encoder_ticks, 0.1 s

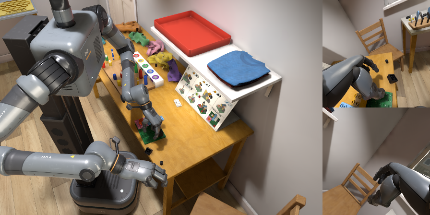R joints -50 53 32 129 -139 25 -153, 419 -413 298, 47 -6 -88, 87 -15 47, 44, tips 17 16 124, 26 77 125, 6 77 125, -13 40 67. L joints 17 35 -75 114 0 -54 66, 354 -59 98, -15 -19 -97, -89 46 4, 31, tips 17 -14 124, 27 -80 125, 6 -44 75, -13 -40 67. Torso joints 772. Base. Camera 465 -776 1045, -5 69 -72, 100 8 1
1474,2651,2410,3520,463,2331,303,44,17,16,124,26,77,125,6,77,125,-13,40,67,2242,2446,1190,3350,2052,1429,2798,31,17,-14,124,27,-80,125,6,-44,75,-13,-40,67,772,0,0,2048

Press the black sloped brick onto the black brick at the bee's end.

1475,2650,2410,3520,462,2332,303,45,17,16,124,27,77,125,6,77,125,-13,41,66,2199,2370,1200,3264,2004,1461,2867,29,17,-16,124,27,-76,125,6,-44,75,-13,-40,67,772,0,0,2048
